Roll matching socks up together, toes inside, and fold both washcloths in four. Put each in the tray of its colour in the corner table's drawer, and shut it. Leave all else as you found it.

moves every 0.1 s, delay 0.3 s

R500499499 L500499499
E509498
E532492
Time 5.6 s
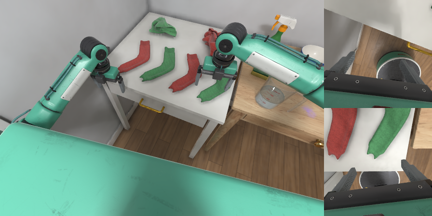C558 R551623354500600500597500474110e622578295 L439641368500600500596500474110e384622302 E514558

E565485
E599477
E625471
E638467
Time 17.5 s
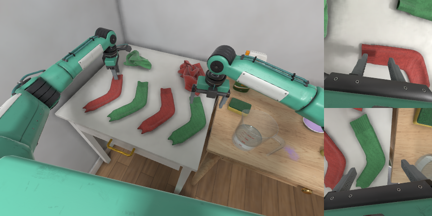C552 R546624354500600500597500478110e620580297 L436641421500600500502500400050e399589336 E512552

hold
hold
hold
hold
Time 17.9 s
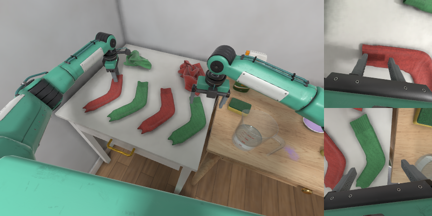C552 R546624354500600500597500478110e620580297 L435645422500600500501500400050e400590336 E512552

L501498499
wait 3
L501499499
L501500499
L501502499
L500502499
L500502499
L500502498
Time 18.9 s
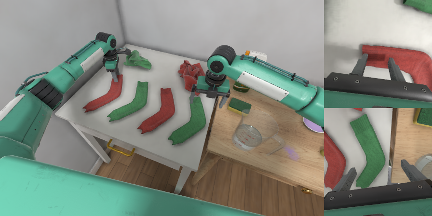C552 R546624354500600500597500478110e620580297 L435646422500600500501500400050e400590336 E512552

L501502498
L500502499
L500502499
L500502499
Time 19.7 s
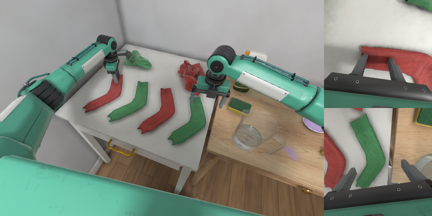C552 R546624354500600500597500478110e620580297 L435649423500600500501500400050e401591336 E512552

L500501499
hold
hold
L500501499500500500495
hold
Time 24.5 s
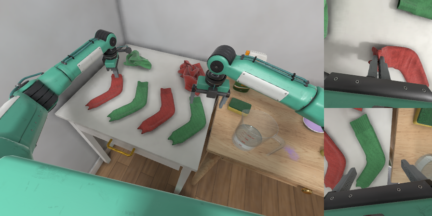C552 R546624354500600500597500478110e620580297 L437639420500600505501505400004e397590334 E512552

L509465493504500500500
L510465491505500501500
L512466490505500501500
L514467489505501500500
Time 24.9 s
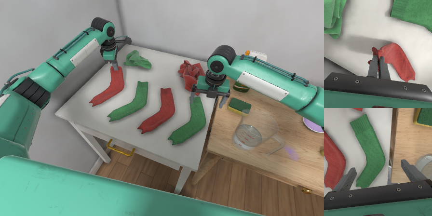C552 R546624354500600500597500478110e620580297 L440624418500599511501511401004e393587334 E512552

L515468489506501500500
L516469488506501500500
L517470488506501500500e500491503
L518470487506501500500
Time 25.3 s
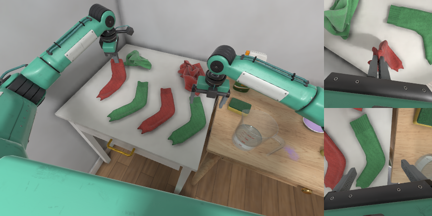C552 R546624354500600500597500478110e620580297 L445610414499598519500519402004e391583334 E512552

L518470486506501500500
L519471485506501500500
L519472484506501500500
L520476481505501500500e500486504
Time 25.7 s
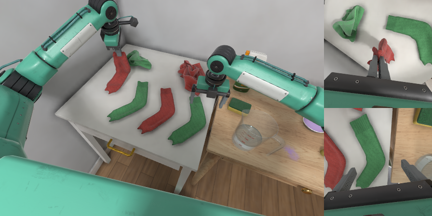C552 R546624354500600500597500478110e620580297 L452597409499596528499528404004e390580335 E512552

L520481478504501500500e498483503
L520485474503501500500e498481503
L521490471e496480502
L521494470500501500500e499482503
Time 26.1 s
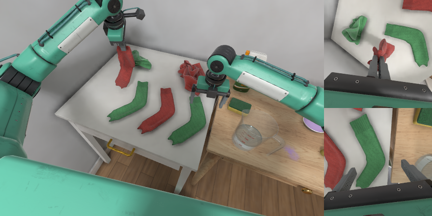C552 R546624354500600500597500478110e620579297 L460587402500593536498535407004e391576336 E512552

L521496470500501500500e500483503
L521498469e501486503
L520498469500501500500e504486504
L519498468e504485504
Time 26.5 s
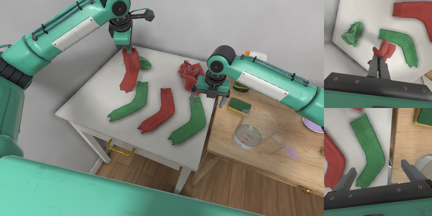C552 R546624354500600500597500478110e620580298 L469583390500593538497538407004e389568337 E512552

L519499468500501500500e507489505
L518499468e508485505
L516499467e508485505
L513499466e505483504
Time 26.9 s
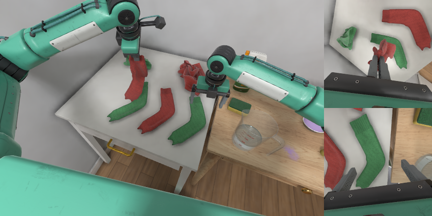C552 R546624354500600500597500478110e620580298 L477583377501593538496538408004e390561338 E512552

L512500464e505485503
L510500464e505485503
L508502465e505484502
L507500469499501500500e508488503
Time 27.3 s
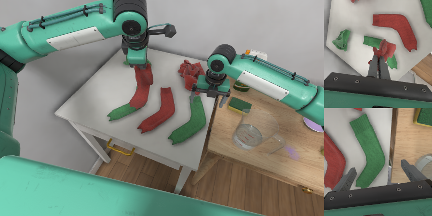C552 R546624354500600500597500478110e620580297 L483583363501592538495538408004e393554340 E512552

L506500474e507493503
L504500481500500500500e506493502
L502501486e504493501
L501498492
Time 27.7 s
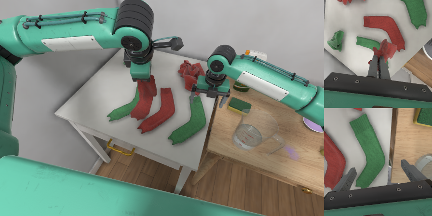C552 R546624354500600500597500478110e620580298 L486584349501593537495537407004e395548341 E512552

hold
hold
hold
hold
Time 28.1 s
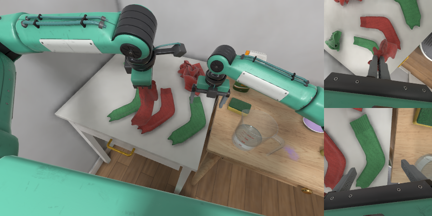C552 R546624354500600500597500478110e620579298 L487584344501593538495538408004e397545342 E512552

hold
hold
hold
hold
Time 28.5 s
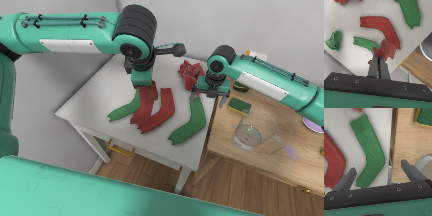C552 R546624354500600500597500478110e620580298 L487584345501593537495538407004e397545342 E512552

hold
hold
hold
hold
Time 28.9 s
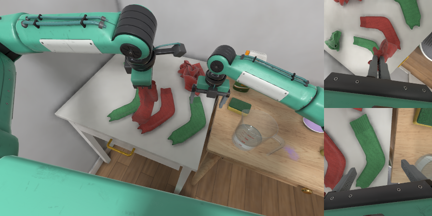C552 R546624354500600500597500478110e620579298 L487584345501593538495538407004e397545342 E512552

hold
hold
hold
hold
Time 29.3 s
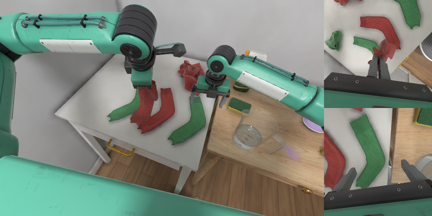C552 R546624354500600500597500478110e620580298 L487584345501593538495538407004e397545342 E512552

hold
hold
L503503499499500500500
L507507500
L510511501498500500500
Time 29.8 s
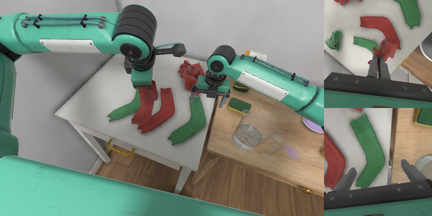C552 R546624354500600500597500478110e620580298 L487584345501593538495538407004e397545342 E512552

L512514502497499500500
L514519505496499499500
L515522508495499499500
L513523512495499500500
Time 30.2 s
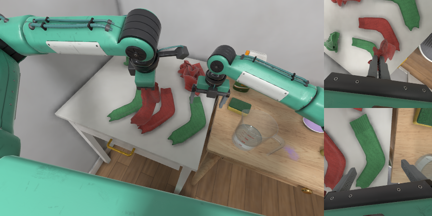C552 R546624354500600500597500478110e620580298 L490587345501593536495536407004e399546343 E512552

L511522515496500500500
L509521518496500500500
L509521519496500500500
L509521519496499500500
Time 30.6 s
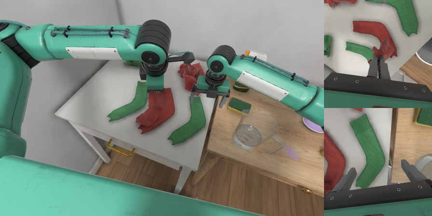C552 R546624354500600500597500478110e620579298 L495596349501596529497529404004e404552345 E512552

L509521518496499499500
L508520519497500499500
L508520519497500500500
L508520519496500500500e513508503
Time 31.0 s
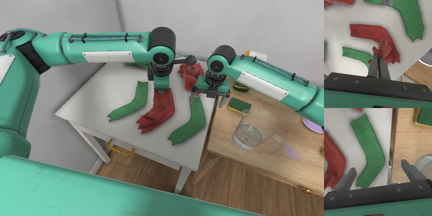C552 R546624354500600500597500478110e620579298 L500606357500597522497522403004e408558346 E512552

L508521519496499500500
L506521519497499500500
L504521519497500500500
L502521520496500500500
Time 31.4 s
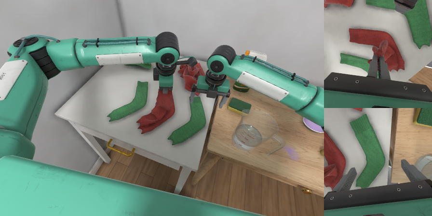C552 R546624354500600500597500478110e620579298 L503615365500599516497516401004e411562347 E512552

L501521520496499499500
L501521520497499499500
L500520520497500500500
L501520520497500500500
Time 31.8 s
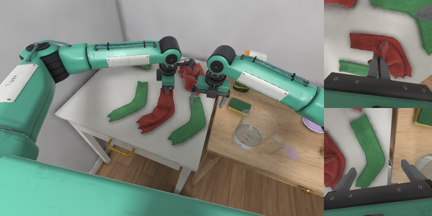C552 R546624354500600500597500478110e620580297 L505625374500599510498510401004e415567347 E512552

L501521520497499500500
L501522519497499500500
L501522518497500500500e516508501
L500520514
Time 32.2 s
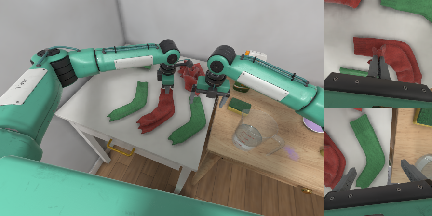C552 R546624354500600500597500478110e620580297 L506634383500600505499505400004e420572347 E512552

L500517510499500500500
L500514506
L500510503
L500504501
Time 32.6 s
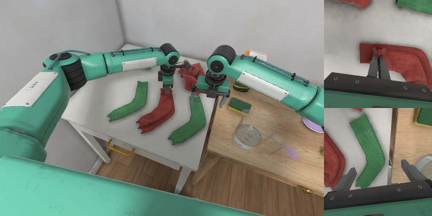C552 R546624354500600500597500478110e620579297 L506643391500600501499501400004e425575347 E512552

hold
L500499499
hold
hold
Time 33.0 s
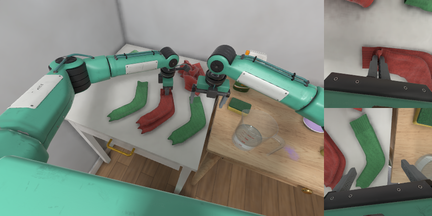C552 R546624354500600500597500478110e620579297 L506648393500600500499500400004e427577347 E512552

hold
L499499499
hold
L499499500
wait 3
L500500499500500500540
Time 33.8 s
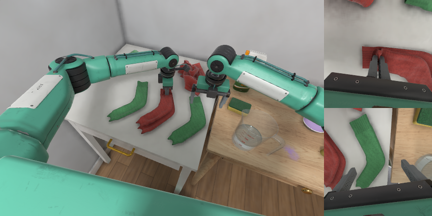C552 R546624354500600500597500478110e620579297 L506648393500600500499500400004e427577347 E512552

L500500499500500500540
L500499499500500500540
L499499499500500500527
hold
hold
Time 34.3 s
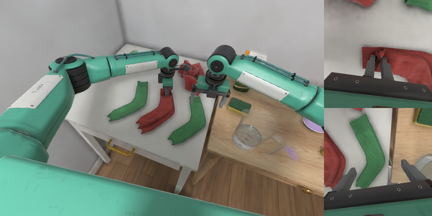C552 R546624354500600500597500478110e620579297 L506648393500600500499500400025e427578347 E512552

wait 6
L500500499
L500501499
L500503499
L500503499
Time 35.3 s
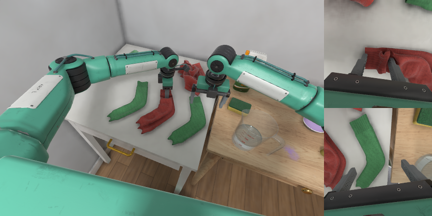C552 R546624354500600500597500478110e620579297 L506648393500600500499500400052e427578347 E512552

L500503499
hold
hold
hold
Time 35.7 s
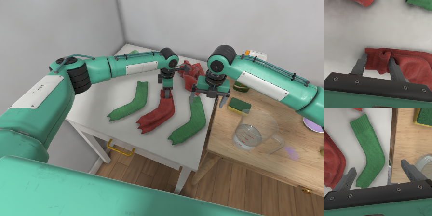C552 R546624354500600500597500478110e620579298 L506649393500600500499500400052e427578347 E512552

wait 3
L500503499501500500494
hold
L499502499501500500494
hold
L499502499500500500494
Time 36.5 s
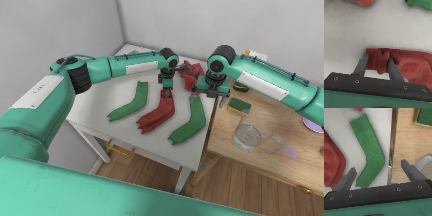C552 R546624354500600500597500478110e620579298 L506649393500600500499500400046e428578347 E512552

hold
L499502500501500500494
hold
L499503499501499500494
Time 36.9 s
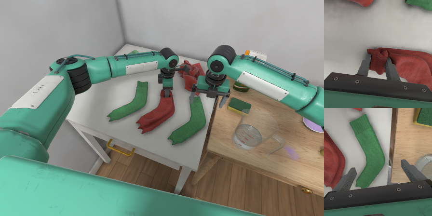C552 R546624354500600500597500478110e620579298 L506649393500600499499499400035e427578347 E512552

hold
L499503499500500500494
hold
L499502500500500500494
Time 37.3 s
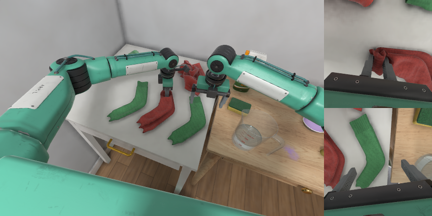C552 R546624354500600500597500478110e620579298 L506649393500600500500500400023e427578347 E512552

hold
L499503500501500500496
hold
L499503499500500500497
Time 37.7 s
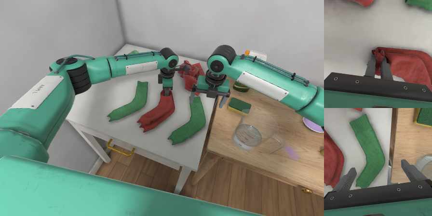C552 R546624354500600500597500478110e620579298 L506649393500600499500499400012e427578347 E512552

hold
hold
hold
hold
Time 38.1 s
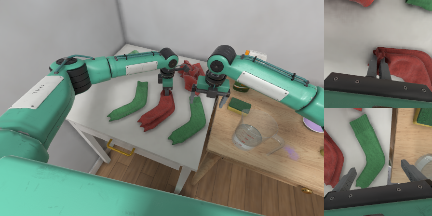C552 R546624354500600500597500478110e620579298 L506649394500600499499499400007e427578347 E512552

hold
L499502499
hold
L499503499
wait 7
L499497497502500500500
L498490496
L498481494503501500500
L498472493505501500500
L497465491506502500500
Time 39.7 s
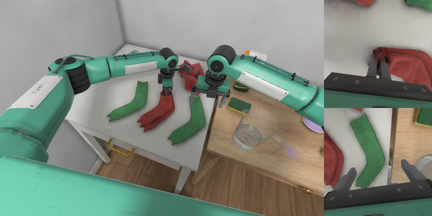C552 R546624354500600500597500478110e620579297 L506648393500600501499501400007e426578347 E512552

L496460489506502500500
L496457489506502500500e486476501
L496457489506502500500e488475501
L497457490507502500500e489478500
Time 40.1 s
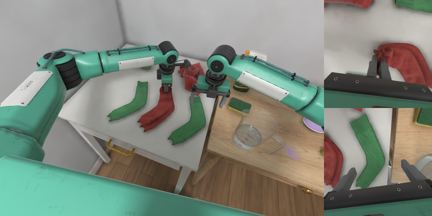C552 R546624354500600500597500478110e620579297 L505636390501600508497508400007e421573347 E512552

L497457490507502500500
L497456491507503500500
L498456492507503500500
L499457493508503500500
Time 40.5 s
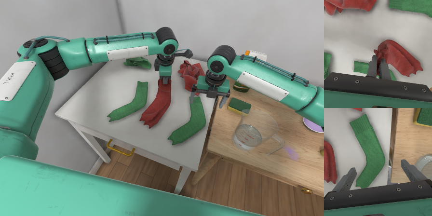C552 R546624354500600500597500478110e620580297 L503618386502598518494518402007e415564348 E512552

L500456494508504499500
L500455496509505499500
L500455497509505499500e496478498
L502455498510505498500e495477497
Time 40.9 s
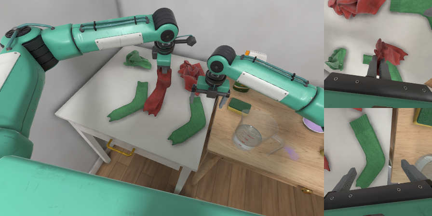C552 R546624354500600500597500478110e620580297 L503600383503596529490529405007e411555347 E512552

L503455499510505498500
L502455499510506498500
L502454499510506498500
L502454499510506498500
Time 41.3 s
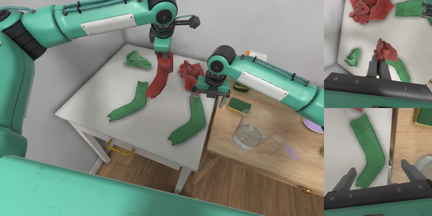C552 R546624354500600500597500478110e620579298 L503580382509591541484542411007e409546346 E512552

L503454499510505498500
L503454499510505498500
L503454500510505498500e497480495
L502454500509505497500
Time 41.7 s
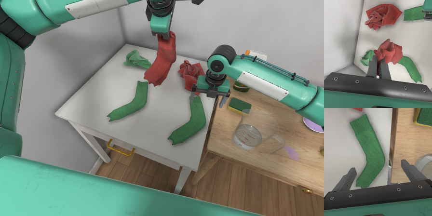C552 R546624354500600500597500478110e620579298 L504561382515584553478555419006e407538345 E512552

L501454499509505497500
L501455499509505497500
L502454500509505497500
L503454500508504497500
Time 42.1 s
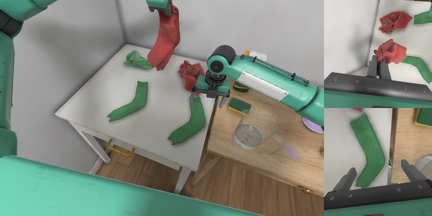C552 R546624354500600500597500478110e620580298 L505542382523575562475566429006e406530342 E512552

L502453499508504497500
L502454499508505497500e499484494
L501455499508505496500e499486494
L501459499508504497500
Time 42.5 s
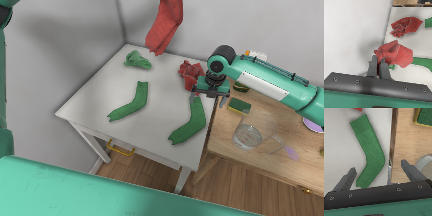C552 R546624354500600500597500478110e620580297 L506523383530566569474575440006e405524340 E512552

L501467499507503498500
L502475499505502498500
L501482499503501498500
L500489499502501499500
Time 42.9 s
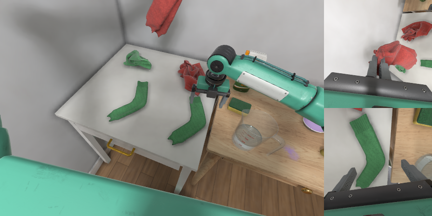C552 R546624354500600500597500478110e620579298 L506505383537556574474583450006e405518338 E512552

hold
hold
hold
hold
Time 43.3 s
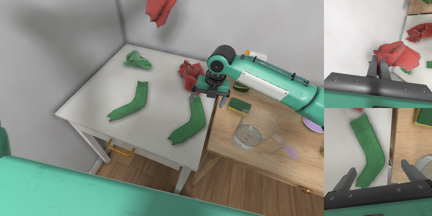C552 R546624354500600500597500478110e620579298 L507498383540553575475585454006e405515337 E512552

hold
L500500498
hold
hold
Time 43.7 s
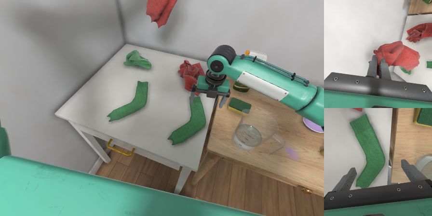C552 R546624354500600500597500478110e620579298 L507499383540553575475585454006e405515337 E512552

hold
hold
E500486
E500460
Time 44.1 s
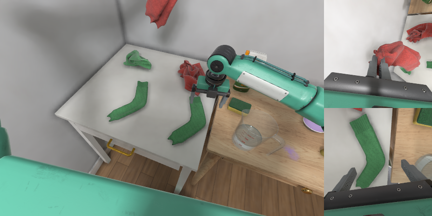C552 R546624354500600500597500478110e620579298 L507499383540553575475585454006e405516337 E512552

E500433
E500419
E500428
E500453
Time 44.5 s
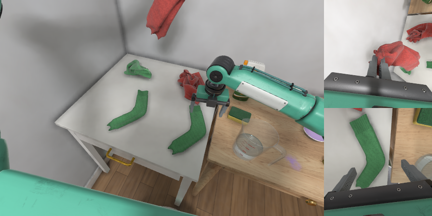C547 R546626352500600500597500478110e620581296 L507500381540553575475585454006e405517336 E512547

hold
hold
hold
hold
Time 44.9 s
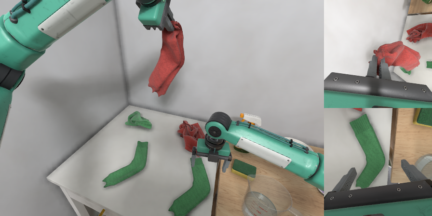C531 R546631349500600500598500478110e620587293 L506506378540553575475585454006e405523333 E512531

hold
hold
hold
hold
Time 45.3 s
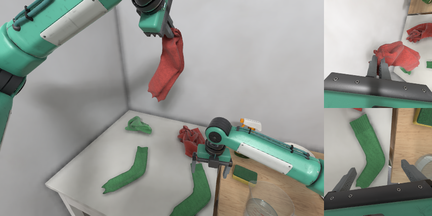C530 R546632349500600500598500478110e620587293 L506506378540553575475585454006e405523332 E512530

R499499500500499500500
R498499501501497501500
R497499502502495502500
R496500504503493503500
R494500507504490503500e501497500
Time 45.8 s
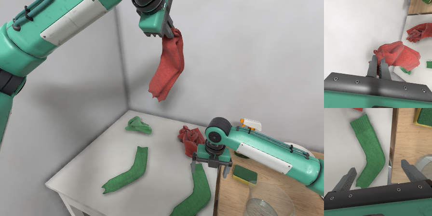C530 R545632349500600500598500479110e619587293 L506506378540553575475585454006e405523332 E512530

R492499509506488504500
R491498510507485505500
R490498511508483505500
R489497514510481505500e501498500
